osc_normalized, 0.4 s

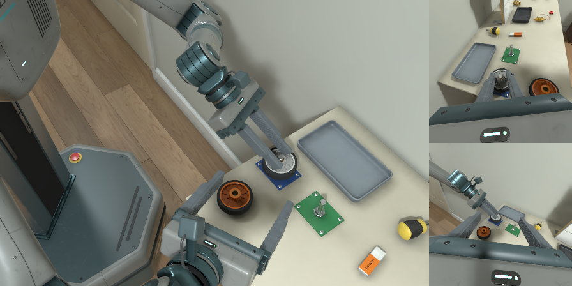R 603 -271 1008, 29 88 -37, 95 -31 1, 109. L 647 -79 853, 71 -29 -64, -37 -93 1, 32. Camera 614 -619 1619, -12 58 -81, 98 18 -1

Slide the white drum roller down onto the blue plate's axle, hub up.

[0.000, 0.000, 0.000, 0.000, 0.000, 0.000, -0.70, -0.090, 0.034, 0.328, 0.000, 0.000, 0.000, 0.33]
